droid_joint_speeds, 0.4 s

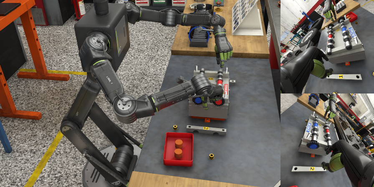R joints 55 47 -49 87 95 -67 -42, 528 -193 149, 3 12 -99, 37 92 13, 19, tips 15 23 125, 15 71 125, 6 44 74, -10 40 66, -21 39 60. L joints 60 41 -54 75 97 -67 -47, 565 177 139, 2 -14 -99, -36 92 -14, 19, tips 15 -23 125, 15 -70 125, 6 -44 74, -10 -40 66, -21 -39 60. Torso joints 462. Base. Camera 559 -1371 1026, -23 79 -57, 97 22 -7

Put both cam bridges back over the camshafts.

[-0.05, -0.27, -0.22, -0.62, 0.05, -0.26, -1.09, 0.80, 0.000, 0.000, 0.000, 0.000, 0.000, 0.000, 0.000, 0.000, 0.000, 0.000, 0.000, 0.000, 0.000, 0.000, 0.000, 0.01, -0.37, -0.14, -0.82, -0.01, -0.40, -1.16, 0.81, 0.000, 0.000, 0.000, 0.000, 0.000, 0.000, 0.000, 0.000, 0.000, 0.000, 0.000, 0.000, 0.000, 0.000, 0.000, 0.001, 0.000, 0.000, 0.000]
